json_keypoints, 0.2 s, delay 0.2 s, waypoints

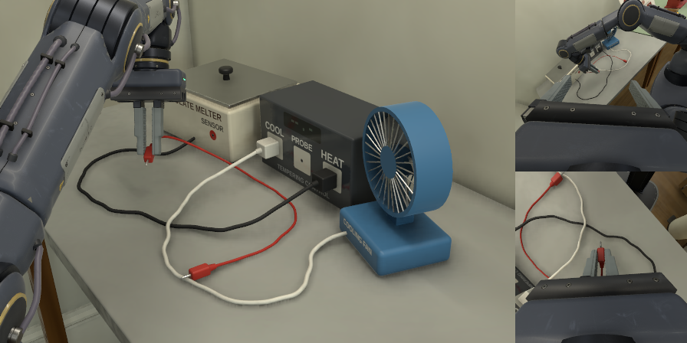R 521 17 924, -38 -22 -90, -52 85 1, 13. L 288 233 1211, 51 -73 -46, -86 -38 -34, 110. Camera -118 -667 1347, 71 53 -46, 58 -82 -4
{"right": {"points": [566.2, 44.0, 1031.5, 529.4, 3.1, 923.7, 512.2, 31.0, 923.9]}, "left": {"points": [226.9, 320.2, 1266.6, 232.0, 208.1, 1189.0, 343.6, 258.1, 1232.9]}}

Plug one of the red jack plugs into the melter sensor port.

{"right": {"points": [562.9, 64.1, 1056.0, 556.8, 19.6, 944.3, 538.2, 26.7, 944.2]}, "left": {"points": [226.5, 320.1, 1266.7, 231.6, 208.0, 1189.0, 343.3, 258.0, 1233.0]}}
